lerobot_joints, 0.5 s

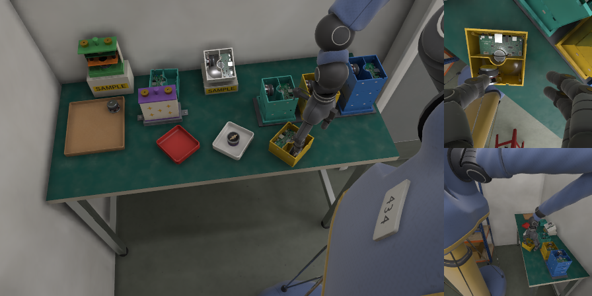R joints 48 99 -107 137 -38 -33 -134, 201 -523 77, 0 0 -100, -44 -90 0, 98, tips 0 -61 176, 15 59 178, -15 59 178. Torso joints 891. Base. Camera 286 126 980, 15 -50 -85, -96 -27 -1
{"j1.pos": 47.8, "j2.pos": 99.2, "j3.pos": -106.7, "j4.pos": 136.5, "j5.pos": -38.2, "j6.pos": -33.1, "j7.pos": -133.8, "grip.pos": 64, "thumb_x.pos": 0.0, "thumb_y.pos": -61.2, "thumb_z.pos": 176.2, "index_x.pos": 15.2, "index_y.pos": 58.9, "index_z.pos": 178.2, "middle_x.pos": -15.2, "middle_y.pos": 59.2, "middle_z.pos": 177.8, "t1.pos": 891.3, "forward.pos": 0.0, "left.pos": 0.0, "turn_left.pos": 0.0}

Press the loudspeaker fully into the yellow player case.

{"j1.pos": 46.0, "j2.pos": 97.0, "j3.pos": -108.6, "j4.pos": 133.8, "j5.pos": -33.9, "j6.pos": -33.9, "j7.pos": -136.0, "grip.pos": 64, "thumb_x.pos": 0.0, "thumb_y.pos": -61.0, "thumb_z.pos": 176.4, "index_x.pos": 15.2, "index_y.pos": 59.5, "index_z.pos": 177.8, "middle_x.pos": -15.2, "middle_y.pos": 59.6, "middle_z.pos": 177.5, "t1.pos": 890.8, "forward.pos": 0.0, "left.pos": 0.0, "turn_left.pos": 0.0}
